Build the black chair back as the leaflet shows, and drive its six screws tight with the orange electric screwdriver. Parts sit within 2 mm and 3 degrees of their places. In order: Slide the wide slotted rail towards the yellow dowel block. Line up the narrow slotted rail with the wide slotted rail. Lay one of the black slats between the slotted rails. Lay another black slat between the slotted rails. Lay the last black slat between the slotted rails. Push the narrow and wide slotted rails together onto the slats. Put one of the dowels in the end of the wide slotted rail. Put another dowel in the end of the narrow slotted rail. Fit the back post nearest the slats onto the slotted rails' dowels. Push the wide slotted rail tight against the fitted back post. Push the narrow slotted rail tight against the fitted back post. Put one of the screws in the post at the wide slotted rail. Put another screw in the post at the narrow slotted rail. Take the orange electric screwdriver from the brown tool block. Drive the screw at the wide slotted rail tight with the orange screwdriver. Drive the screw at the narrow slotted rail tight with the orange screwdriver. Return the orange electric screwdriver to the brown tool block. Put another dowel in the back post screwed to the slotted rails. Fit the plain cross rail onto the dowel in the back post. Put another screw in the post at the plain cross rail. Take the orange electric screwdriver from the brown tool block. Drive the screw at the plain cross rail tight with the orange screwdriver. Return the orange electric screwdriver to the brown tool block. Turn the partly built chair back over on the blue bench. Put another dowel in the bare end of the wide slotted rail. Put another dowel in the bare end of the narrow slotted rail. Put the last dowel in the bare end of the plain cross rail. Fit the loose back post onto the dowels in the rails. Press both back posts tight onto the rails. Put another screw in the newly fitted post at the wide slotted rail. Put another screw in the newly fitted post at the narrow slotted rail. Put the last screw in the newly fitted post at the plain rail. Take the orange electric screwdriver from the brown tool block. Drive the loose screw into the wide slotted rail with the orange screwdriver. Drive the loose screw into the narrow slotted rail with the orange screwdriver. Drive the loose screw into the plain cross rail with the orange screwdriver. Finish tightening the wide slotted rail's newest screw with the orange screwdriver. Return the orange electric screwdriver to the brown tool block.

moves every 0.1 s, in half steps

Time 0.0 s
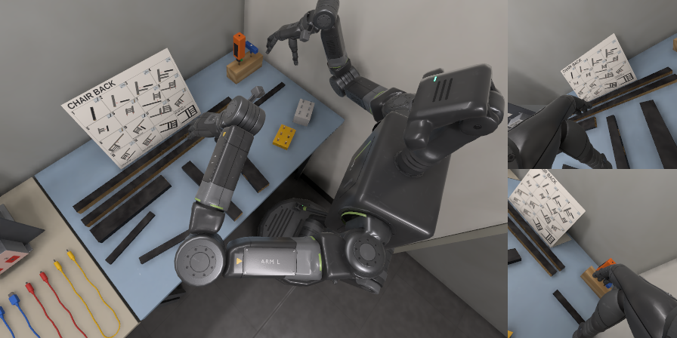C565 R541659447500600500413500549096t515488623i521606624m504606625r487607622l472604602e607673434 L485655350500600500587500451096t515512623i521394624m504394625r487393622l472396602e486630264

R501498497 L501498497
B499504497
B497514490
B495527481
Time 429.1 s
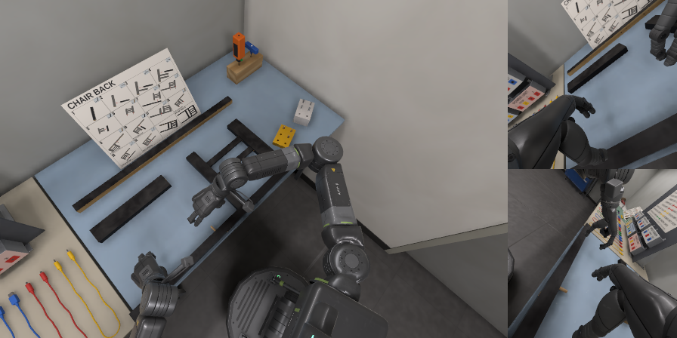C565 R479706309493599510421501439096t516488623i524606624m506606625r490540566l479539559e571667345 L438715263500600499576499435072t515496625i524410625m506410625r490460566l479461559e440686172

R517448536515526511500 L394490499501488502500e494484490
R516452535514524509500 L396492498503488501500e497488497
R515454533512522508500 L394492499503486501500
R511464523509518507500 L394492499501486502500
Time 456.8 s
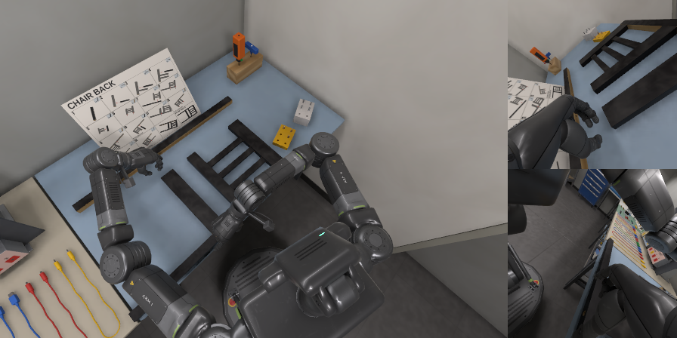C565 R496716289500600500430500429071t515488623i515605624m506544574r490540566l478539559e573674354 L422716350501600500429500429020t515471624i524436625m506436625r490459566l478461560e430677265

Lt503499501i500497501
Lt525488498i501482502m500488503r500500502
Lt545470487i503452494m500460504r499494531l500500513
Lt547452470i502437481m499430491r494454554l493482538
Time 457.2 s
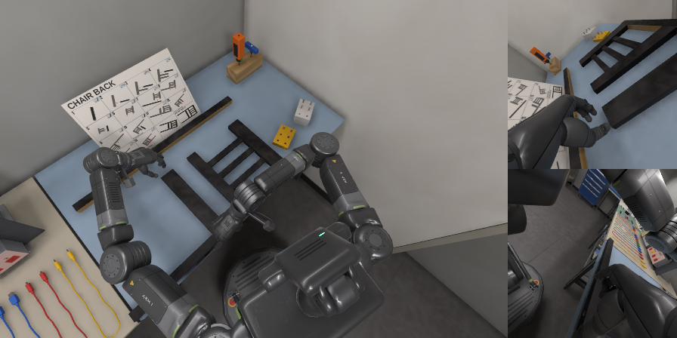C565 R496716289500600500430500429071t515488623i515605624m506544574r490540566l478539559e573674354 L422716350500600500429500429032t550454619i526404625m506410630r489460584l479462567e430677265

Lt525444458i501442471m498432480r493410537l484442540
Lt498452461i500468479m498455478r494406504l481420514
Lt488471476i500486488m499481486l487438492
Lt495489490i499502502m500492492l494473485
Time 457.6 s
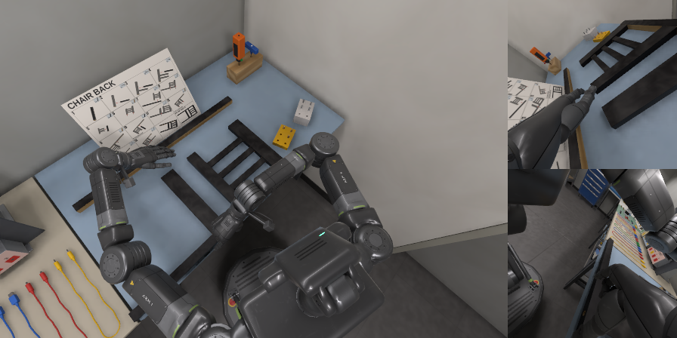C565 R496716289500600500430500429071t515488623i515605624m506544574r490540566l478539559e573674354 L422716350501600500429500429029t560399576i527359600m505352608r483362604l460384593e430677265

Lt500505503i494519516m499514509r500498498
Lt496521512i491550527m499564517r502540517l500514508
Lt482535513i492578521m501598490r505586502l511556510
Lt470544503i496572509m502585456r507591467l517573486
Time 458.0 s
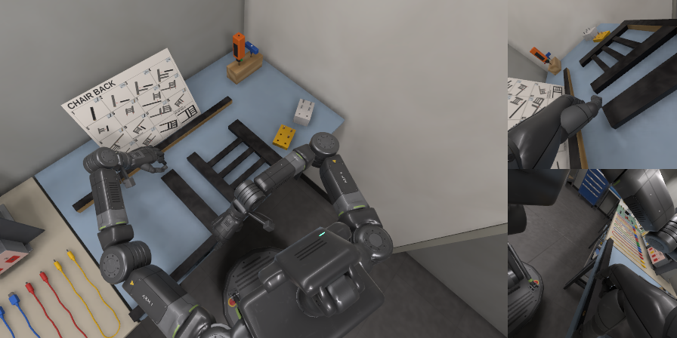C565 R496716289500600500430500429071t515488623i515605624m506544574r490540566l478539559e573674354 L422716350500600500429500429000t549423589i516421629m500435614r485424617l465419604e430677265

Lt470537494m506543451r505557449l515560460
Lt479525495m502509473r503518461l511525461
Lt490511497i501509497l504504480
Lt497503498i501503499r500501494l501500494
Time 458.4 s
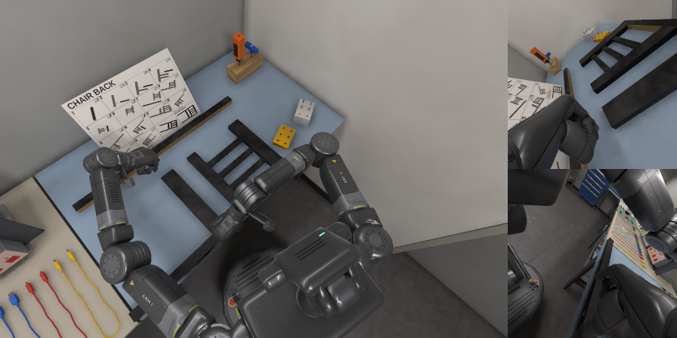C565 R496716289500600500430500429071t515488623i515605624m506544574r490540566l478539559e573674354 L422716350501600500429500429000t523454583i517452624m506457575r490460568l477461561e430677265

Lt497502497i500499500
Li500499501 B499500501
B493499510
B482496527
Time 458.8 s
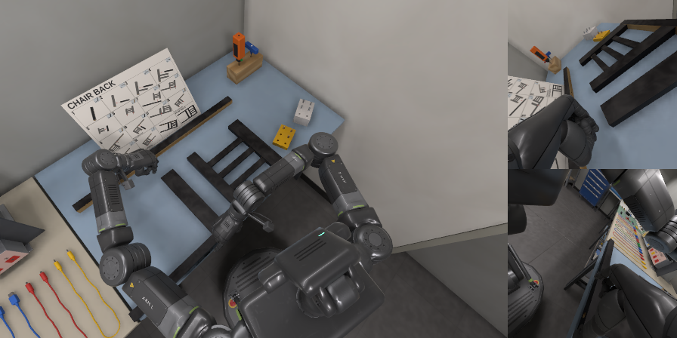C565 R496716288500600500430500428071t515488623i515605624m506544574r490540566l478539559e573674353 L421716349501600500430500429000t521455580i517451625m506457575r490460566l478461560e430677263

B471492545
B463490557
B459490561
B461490557
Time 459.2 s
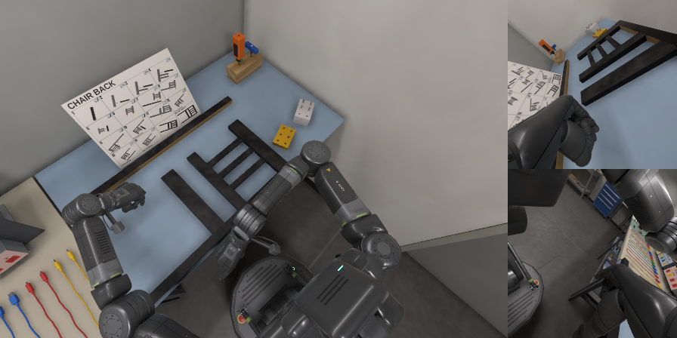C565 R500716265500600501444500417071t515488623i515605624m506544574r490540566l478539559e565674345 L416716312500600500444500417000t521456580i517452625m506457575r490460566l478461560e438678233

B469492546
B481495530
hold
hold
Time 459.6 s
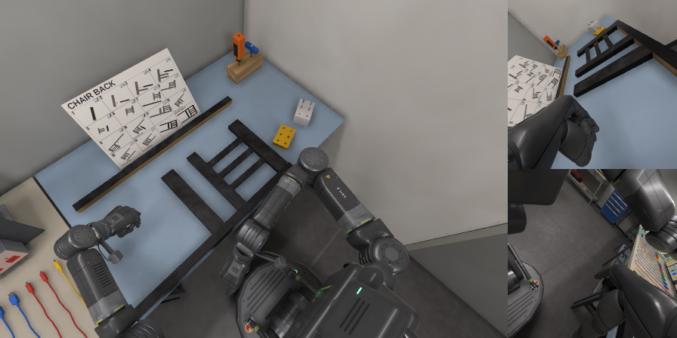C565 R503716257500600500450500413071t515488623i515605624m506544574r490540566l478539559e562674339 L416716297500600500450501414000t521456580i517452625m506457575r490460566l478461560e446677217

hold
hold
hold
hold
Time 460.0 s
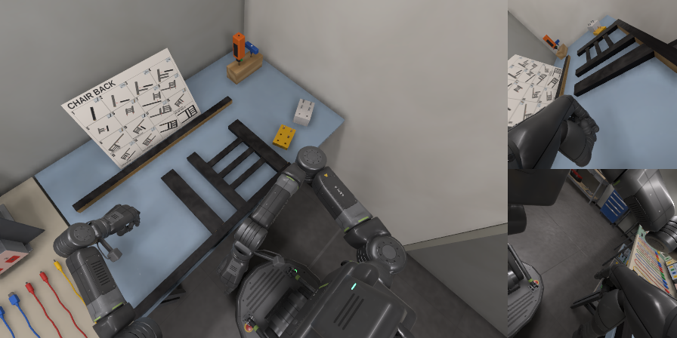C565 R503716258500600500450500413071t515488623i515605624m506544574r490540566l478539559e561674340 L416716298500600500450500414000t521456580i517452625m506457575r490460566l478461560e445677217

hold
hold
hold
hold
hold
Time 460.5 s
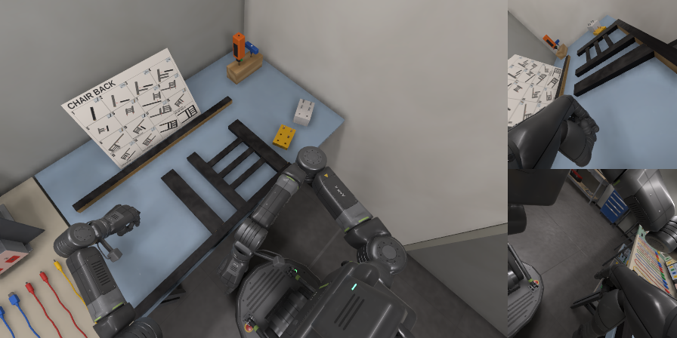C565 R503716257500600500450500413071t515488623i515605624m506544574r490540566l478539559e562674340 L416716298501600500450500414000t521456580i517452625m506457575r490460566l478461560e445677217

hold
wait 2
R511496523500508500500t500506501i500498500 L530496499504494499500
R523494551500514500500t500513502i500493502 L560496500509488494500
R533492577500522500500t500517501i500489501 L590494499512482493500
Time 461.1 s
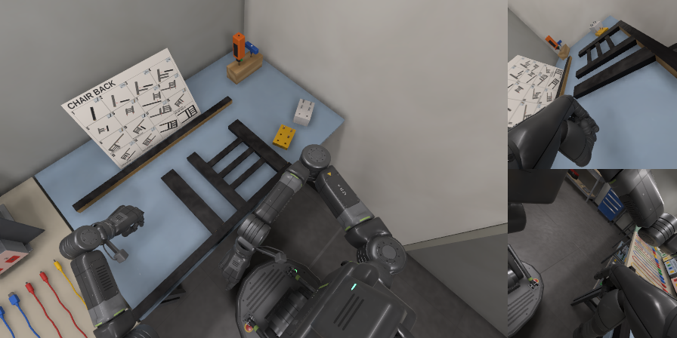C565 R504716261500600500447500415067t515491624i515603624m506544574r490540566l478539559e567674342 L419716298501600502452502412000t521456580i517452625m506457575r490460566l478461560e444681211

R539492592500526500500t500514501i500485501 L607490498515478490500
R542492600500530500500t500511500i500488500 L615492497517476489500
R542492600500530500500t500512500i500489500 L616494499517476489500
R540492600500530500500t500515500i500488500e611484514 L616494499517476489500
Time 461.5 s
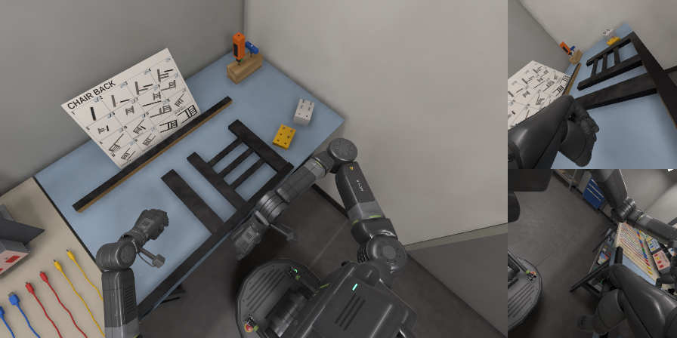C565 R513714283499600500429500429040t515510625i515586626m506544574r490540566l478539559e590673348 L444715298507599515470516406000t521456580i517452625m506457575r490460566l478461560e444691195

R540492600502528499500t500512500i500488500 L615492497517478489500
R539490599502528499500t500509500i500488500 L613492496516478487500e508520467
R539490599500530500500t500509500i500488500 L609494498515478488500
R538492601500530500500t500500499i500497499 L585494498513482490500
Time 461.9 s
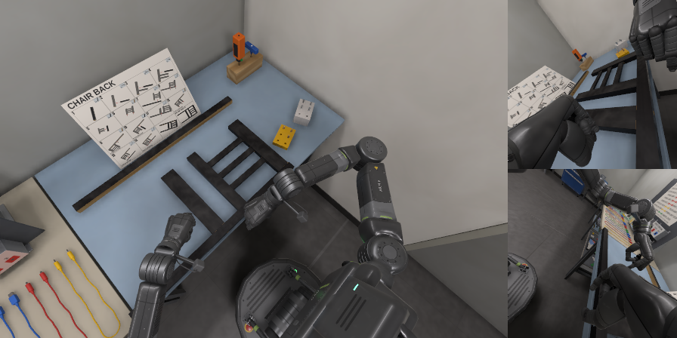C565 R520713301499600500418500443021t515523625i515573626m506544574r490540566l478539559e612670348 L464714298510596526485527405000t521456580i517452625m506457575r490460566l478461560e445696188

R540492600502528499500t500506498i500492498m500500497r500500498l501500498 L560496500510488494500
R539492599501528497500t500502500i500496500m500499500r500500501l501500500 L530496499
R537490599500530500500t500503500i500497500m500499500r499500500
R537492597500530500500t500505499i500496499m500500498r500500498l500500499
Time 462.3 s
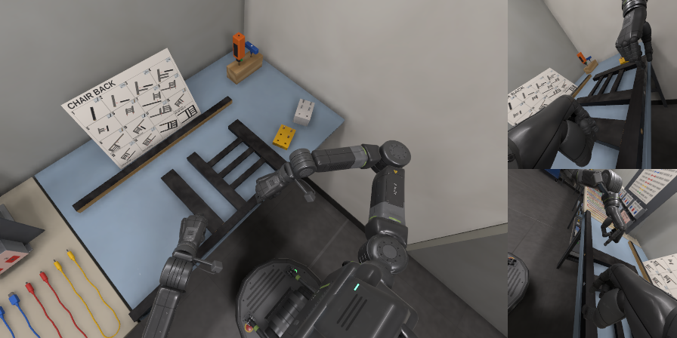C565 R530711325500600500406499465012t515528624i516566625m506543574r490540566l479539559e629668344 L475713298511594532494533406000t521456580i517452625m506457575r490460566l478461560e447699187

R539492599502530499500t500499500i500501500m500501501r500500501l500500501
R539490599502528499500t500502500i500497500m500501500r501500500l500499500
R539490599500528500500t499498501i499502501m500500502r500500502l500500501
R538490597500530500500t500501500i500499500
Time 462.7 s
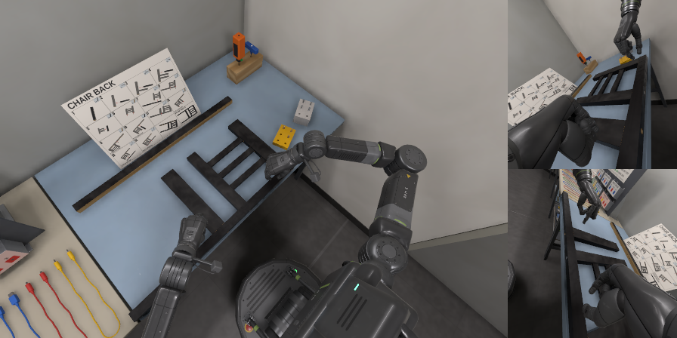C565 R538710346499600500401499485010t515529624i516564625m506544573r491540566l479539559e638667340 L475713298512594532493533406000t521456580i517452625m506457575r490460566l478461560e447699187

R539490599502530499500t500506499i500495499m500500499r500500498l500501499
R539490599502530499500t500499500i499500500m500500501r499500500l500500501
R538490597502530499500r499500500l500500501
R538490597502530499500i500503501m500500501r500500501e506490498
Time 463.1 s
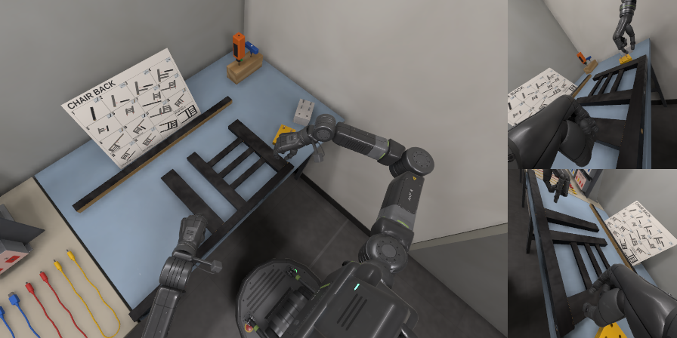C565 R547708367500600500400500507009t515530624i515564625m506543574r490540566l478539560e642666337 L475713298512594532493533406000t521456580i517452625m506457575r490460566l478461560e447699187

R539490599500528500500 L501498497
R539488599500528500500
R539492599502530499500
R538490597502530499500
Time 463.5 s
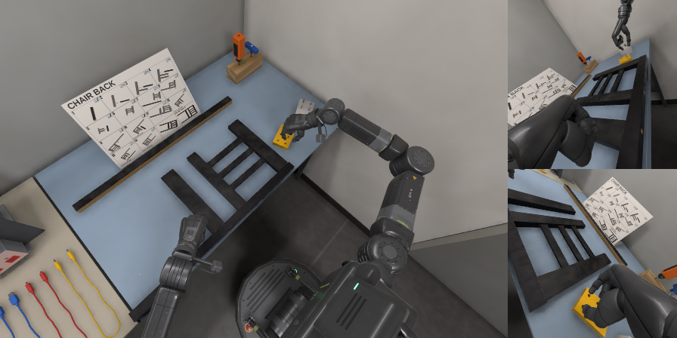C565 R555707388500600499404500528011t515528624i516565626m506543574r490540566l478539560e641665338 L475713298512594532493533406000t521456580i517452625m506457575r490460566l478461560e447699187

R538490597502530499500
R537490597502530499500
R537488597502530499500
R539488599502530499500
